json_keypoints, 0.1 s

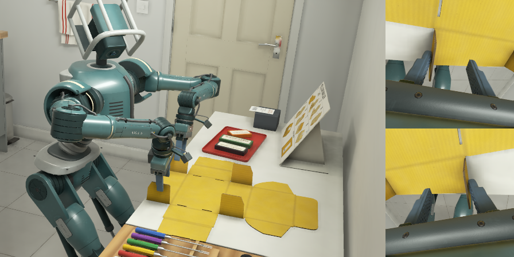R 370 -169 874, -5 30 -95, 13 -94 -30, 61. L 340 37 873, 4 -30 -95, 14 -94 30, 60. Base. Camera 930 -1521 1609, -31 88 -35, 93 36 9
{"right": {"points": [376.0, -204.9, 988.3, 364.8, -130.9, 886.2, 375.5, -206.9, 861.7]}, "left": {"points": [335.2, 72.4, 987.4, 345.9, -0.8, 884.8, 334.9, 74.6, 860.9]}, "base": [0.0, 0.0, 0.000]}

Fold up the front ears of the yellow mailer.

{"right": {"points": [372.3, -175.9, 972.7, 361.3, -103.3, 869.7, 372.0, -179.4, 846.2]}, "left": {"points": [339.9, 42.9, 971.9, 350.2, -28.9, 868.3, 339.2, 46.6, 845.5]}}
